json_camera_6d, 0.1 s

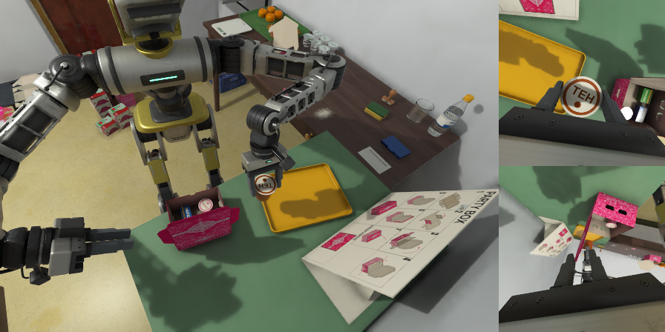R -260 153 510, 79 9 61, -55 -36 76, 27. L 45 59 682, 7 78 62, -92 29 -27, 68. Base. Camera 1570, 7 -56 -82
{"right": {"position": [-0.260, 0.153, 0.510], "rotation": [-0.288, 0.929, 0.234, -0.548, -0.360, 0.755], "gripper": 0.027}, "left": {"position": [0.045, 0.059, 0.682], "rotation": [0.389, 0.551, -0.738, -0.919, 0.289, -0.269], "gripper": 0.068}, "base": [0.000, 0.000, 0.000]}

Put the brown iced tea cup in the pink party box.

{"right": {"position": [-0.260, 0.153, 0.510], "rotation": [-0.287, 0.929, 0.234, -0.548, -0.360, 0.755], "gripper": 0.027}, "left": {"position": [-0.003, 0.066, 0.665], "rotation": [0.359, 0.560, -0.747, -0.932, 0.262, -0.251], "gripper": 0.066}, "base": [0.000, 0.000, 0.000]}
